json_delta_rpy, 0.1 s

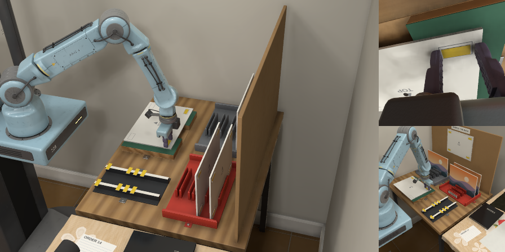R 525 221 46, 0 0 -100, 0 -100 0, 38. Base. Camera 1090 -1111 1181, -27 75 -60, 95 31 -4

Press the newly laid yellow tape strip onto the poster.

{"arm": {"position": {"x": 0.2, "y": -0.1, "z": 1.4}, "rotation": {"roll": 0.0, "pitch": 0.0, "yaw": 0.2}, "grip": 0.61}}
